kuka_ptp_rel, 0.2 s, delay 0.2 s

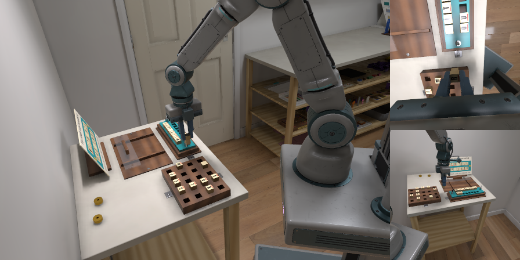R joints 6 20 -4 116 2 44 -137, 487 -64 115, 0 1 -100, -80 -60 0, 18. Torso joints 520. Base. Camera 243 714 615, 23 -83 -51, -97 -22 -8

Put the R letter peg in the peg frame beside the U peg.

PTP_REL {A1 3.00, A2 3.79, A3 -1.79, A4 -5.99, A5 1.42, A6 2.33, A7 -5.32}
GRIP(0.0)
